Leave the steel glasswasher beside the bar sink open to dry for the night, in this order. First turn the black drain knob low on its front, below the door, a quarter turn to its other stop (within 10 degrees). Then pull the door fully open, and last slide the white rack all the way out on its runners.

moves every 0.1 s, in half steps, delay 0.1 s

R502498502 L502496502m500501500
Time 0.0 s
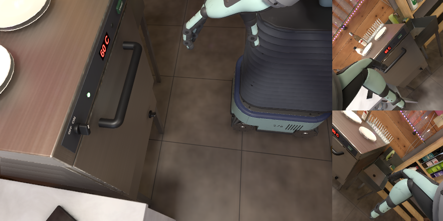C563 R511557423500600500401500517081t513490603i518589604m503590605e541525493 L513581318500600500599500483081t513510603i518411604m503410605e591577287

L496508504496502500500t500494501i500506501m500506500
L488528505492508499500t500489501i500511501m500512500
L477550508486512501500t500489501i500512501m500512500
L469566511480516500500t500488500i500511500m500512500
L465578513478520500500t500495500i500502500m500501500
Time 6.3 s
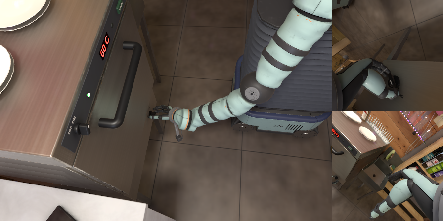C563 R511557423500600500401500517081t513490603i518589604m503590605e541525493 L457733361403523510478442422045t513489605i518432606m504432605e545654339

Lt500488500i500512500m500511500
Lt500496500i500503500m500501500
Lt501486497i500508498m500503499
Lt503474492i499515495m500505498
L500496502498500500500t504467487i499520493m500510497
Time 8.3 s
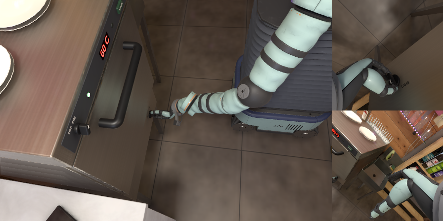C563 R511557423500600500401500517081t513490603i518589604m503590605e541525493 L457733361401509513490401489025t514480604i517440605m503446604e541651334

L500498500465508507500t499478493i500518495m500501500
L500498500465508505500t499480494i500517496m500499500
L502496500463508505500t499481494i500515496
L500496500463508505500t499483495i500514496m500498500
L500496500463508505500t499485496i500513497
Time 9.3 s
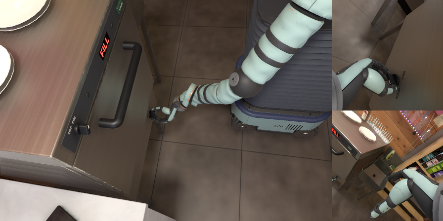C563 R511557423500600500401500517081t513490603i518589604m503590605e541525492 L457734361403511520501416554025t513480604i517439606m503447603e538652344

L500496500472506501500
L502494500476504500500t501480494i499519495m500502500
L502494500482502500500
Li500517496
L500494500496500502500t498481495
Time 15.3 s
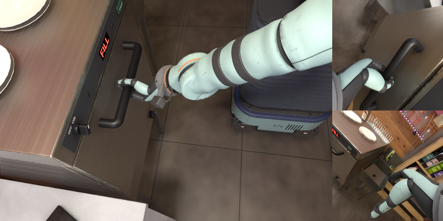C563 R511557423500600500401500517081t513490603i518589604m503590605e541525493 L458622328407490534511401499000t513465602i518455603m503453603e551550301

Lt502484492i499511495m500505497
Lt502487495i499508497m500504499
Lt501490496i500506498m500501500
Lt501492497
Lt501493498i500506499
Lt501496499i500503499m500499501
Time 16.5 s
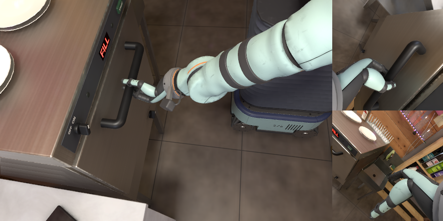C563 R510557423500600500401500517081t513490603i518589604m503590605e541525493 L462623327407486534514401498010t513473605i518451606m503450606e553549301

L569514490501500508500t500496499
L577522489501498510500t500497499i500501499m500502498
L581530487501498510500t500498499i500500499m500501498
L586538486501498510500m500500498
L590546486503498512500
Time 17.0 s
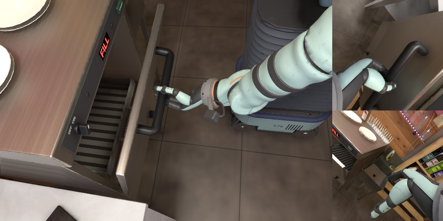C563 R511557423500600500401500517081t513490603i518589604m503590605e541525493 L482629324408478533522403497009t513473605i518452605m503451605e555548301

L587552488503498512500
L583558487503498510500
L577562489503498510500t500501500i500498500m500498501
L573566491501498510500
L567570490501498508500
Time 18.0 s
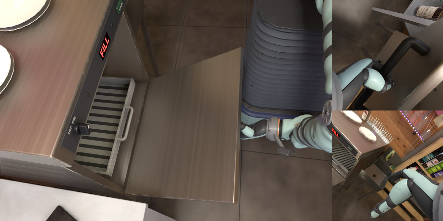C563 R511557423500600500401500517081t513490603i518589604m503590605e541525493 L522668317412461526539408493006t513468603i518449605m503449605e561592288

L528590497502496504500t501509502
L522592498502496504500t501510502
L514588499502496504500t501512503i500501500
L508580499502496502500t500512503i500502500
L504570500500496500500t500513503
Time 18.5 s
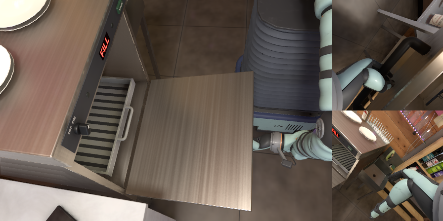C563 R511557423500600500401500517081t513490603i518589604m503590605e541525493 L530694316413455522544411492007t514468603i518448605m503449605e571619293

L500558500500496500500t500513503i499504500
L498548500500496500500
L496540502500496498500t500513502i499505499
L496532502e494532526
L498526500t500513501i500503498m500498500
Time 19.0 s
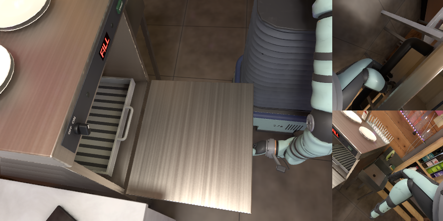C563 R511557423500600500401500517081t513490603i518589604m503590605e541525493 L530710316413454520545411492010t514472604i518449606m503449605e575636303

L498518500500498498500t499519501i500496499m500493500
L500512502t499518500i500493499
L500506502t499515500i500492501
Lt499511500
Lt499508500
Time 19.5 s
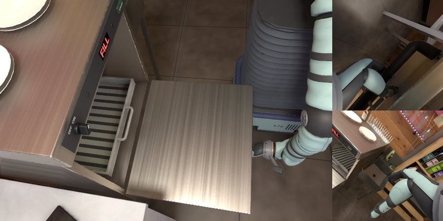C563 R511557423500600500401500517081t513490603i518589604m503590605e541525493 L529715316413455519545411492030t513485605i518443605m503442605e575641308

L502494500t499506500
L504494500i500498500m500498500
L514500497t499505500
L527506494
L543510490498500496500t499502500
L558512485497502492500t500495500
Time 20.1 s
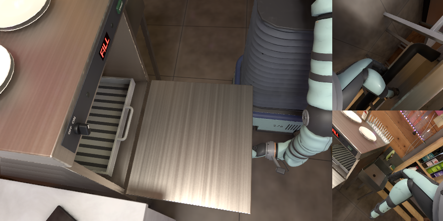C563 R511557423500600500401500517081t513490603i518589604m503590605e541525493 L532716315413455519545411492036t512489605i518441605m503440605e576642309

L568506480495506486500t501492500
L579494473494508479500
L577474469492510475500
L569454468491512471500t500498500
L549428472491514467500e466396427
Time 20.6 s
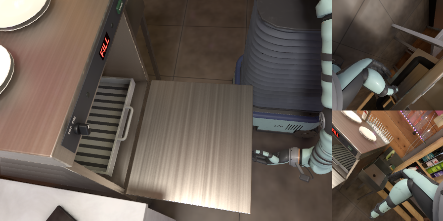C563 R511557423500600500401500517081t513490603i518589604m503590605e541525493 L551716309408470526529405494029t513482605i518440605m503440605e583636304

L528408476491514467500e440378432
L505396484493512467500e433368446
L485392493495510469500e431362464
L458400502496510474500
L435414510496508478500
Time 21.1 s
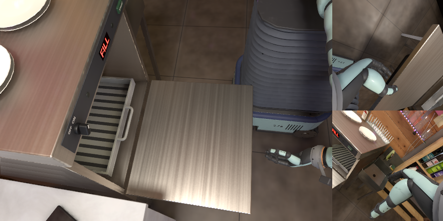C563 R511557423500600500401500517081t513490603i518589604m503590605e541525493 L556694304407503537497400501029t513481605i518440605m503440605e569602288

L416438519498506482500
L404458521497504484500
L400474523499502488500
L398482523499502490500
L396490523499500492500
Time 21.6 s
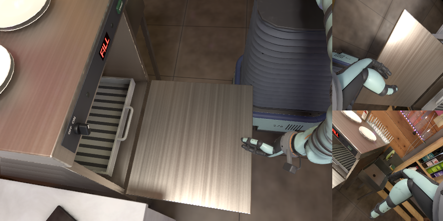C563 R511557423500600500401500517081t513490603i518589604m503590605e541525493 L533680308411521540479402504028t513481605i518440605m503440605e557576290

L398494523499500492500
L398498523499500494500
L398502521499498494500
L398502521498498496500
L398502521498498498500
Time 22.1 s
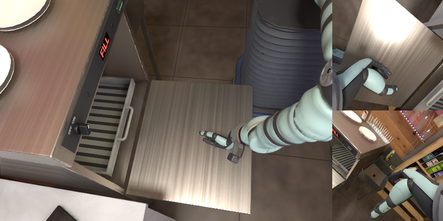C563 R511557423500600500401500517081t513490603i518589604m503590605e541525493 L504680314413528540472404505028t513481605i518440605m503440605e553574291

L398506519498498498500
L400508517498498498500
L400508519
L400510519500498500500
L402512521
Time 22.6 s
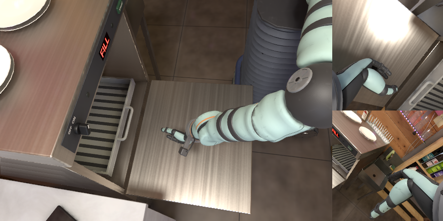C563 R511557423500600500401500517081t513490603i518589604m503590605e541525493 L475683320413530539470405506028t513481605i518440605m503440605e544585293

L406514522498498500500
L414514520
L426512519
L442512517
L454512516t500497499i500502500m500502500
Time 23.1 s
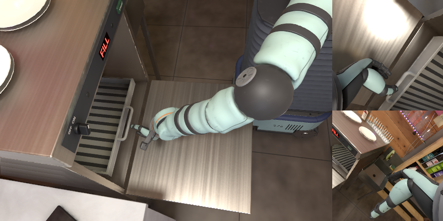C563 R511557423500600500401500517081t513490603i518589604m503590605e541525493 L450687326413530538469405506028t513481605i518440605m503440605e528595302

L465508515t500494499i500504500m500504500
L477504510t500495500i500504500
L490500505500498502500i500504500m500504500
Lt500499500i500502500m500501500
Lt501489497i500508498m500504499
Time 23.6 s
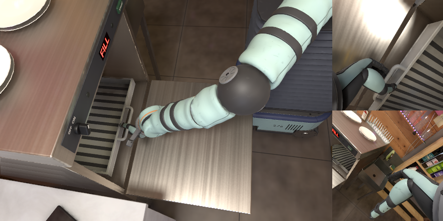C563 R511557423500600500401500517081t513490603i518589604m503590605e541525493 L441690329412530538470405505019t513476604i518444605m503444605e523601307

Lt500496500i500504500m500504500
Li500503501
Lt499500501i500502501m500503501
Lt499498500i500504500m500504500
Lt500496500i500506499m500504500
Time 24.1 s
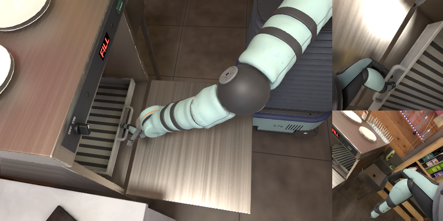C563 R511557423500600500401500517081t513490603i518589604m503590605e541525493 L441690329412530537470405505010t513472604i518450606m503449605e523601307

Li500505500m500505500
Lt500497500i500505500m500504500
Lt500496500i500504500m500505500
Li500500499m500504500
Lt500496500i500500499
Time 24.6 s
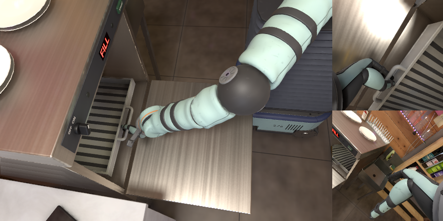C563 R511557423500600500401500517081t513490603i518589604m503590605e541525493 L441690329412530537470405505000t513467604i518455606m503455605e523601307

Lt501493497i499508497m500502498
Lt502481491i498516494m501505496
Lt504472483i498523489m501509494
L506494501t504472483i497523488m501509495
L524494496
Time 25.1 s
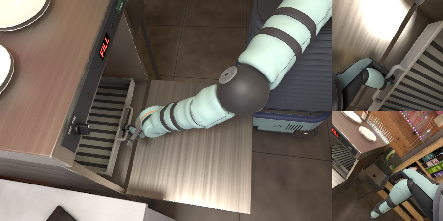C563 R511557423500600500401500517081t513490603i518589604m503590605e541525493 L441690329412530538470405505000t513462603i520457605m504459603e523602307

L547494494i497523487
L571494490
L588494486i497524487
L600494485
L608494484
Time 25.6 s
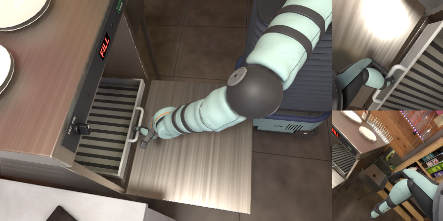C563 R511557423500600500401500517081t513490603i518589604m503590605e541525493 L453690327412530537470405505000t513462603i518457605m505460603e528596302

L612494482m499507496
L612494482
L610494482e538474479
L610494482e538474481
L606494481e538480483
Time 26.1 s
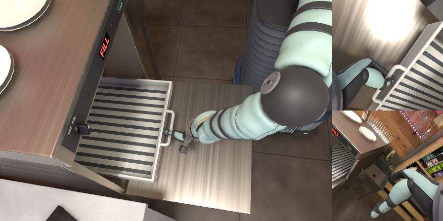C563 R511557423500600500401500517081t513490603i518589604m503590605e541525493 L480690322412530537470405505000t514462603i518457606m506460603e539588295

L602494483
L592494484
L582494485
L569494488
L559494489
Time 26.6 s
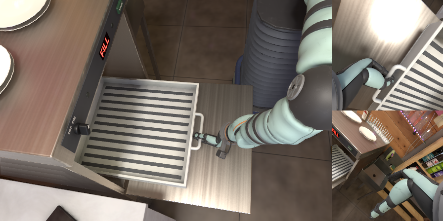C563 R511557423500600500401500517081t513490603i518589604m503590605e541525493 L503690318412530537470405505000t514462603i518457606m506460603e547584292

L551494491
L545494492498500498500
L537494493
L529494495
L520494496
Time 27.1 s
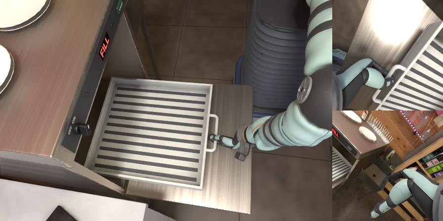C563 R511557423500600500401500517081t513490603i518589604m503590605e541525493 L514690316412530537470405505000t514462603i518457606m506460603e550583291

hold
hold
L506494499t501486493i498513494m498504498
L502494500500500500500t500499500i500501500m500501500
Lt500501500i500499500m501499500
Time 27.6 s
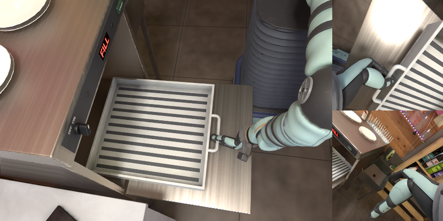C563 R511557423500600500401500517081t513490603i518589604m503590605e541525493 L515690316412530537469405505000t513462603i518456606m505460603e550583291

Lt500502500i500499500m501498500
Lt499502500i500498500m501498500
L504494500t499499500i500504499m500501500
L514488497t499505500i500496498m501495500
L525480492t498512501i500491498m499491501
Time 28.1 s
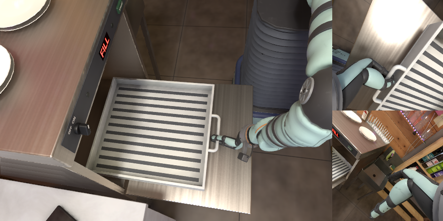C563 R511557423500600500401500517081t513490603i518589604m503590605e541525493 L515690316412530537470405505000t515465603i519452607m507458604e550583291

L537470487t498518501i499483495m498482500
L548458484t499521501i500477495m496481498
L546444482t500521500i498475495m497481497
L540438483t500517500i499485501m498483499
L533438487t500510500i499496503m499491500
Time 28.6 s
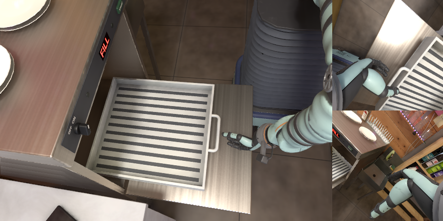C563 R511557423500600500401500517081t513490603i518589604m503590605e541525493 L525680312412530537469405505050t513490605i518424601m504430605e554573291

L529442491m500497501
L523450492m500500501
L516462495
L510478499
L504490500
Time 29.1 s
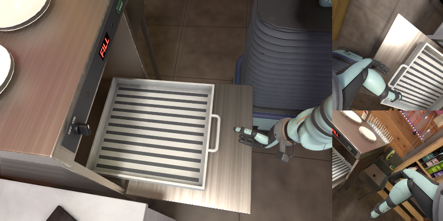C563 R511557423500600500401500517081t513490603i518589604m503590605e541525493 L531667309412530537469405505060t513497605i517424605m504424605e559559294

hold
hold
hold
hold
hold
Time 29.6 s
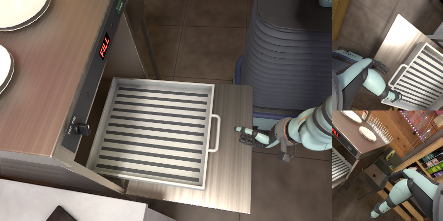C563 R511557423500600500401500517081t513490603i518589604m503590605e541525493 L531667309412530537469405505060t513497605i517424605m504424605e559558294

hold
hold
hold
hold
hold
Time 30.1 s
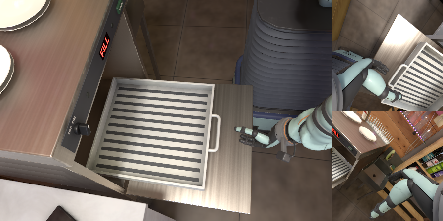C563 R511557423500600500401500517081t513490603i518589604m503590605e541525493 L531667309412530537470405505060t513497605i517424605m504424605e559558294

done
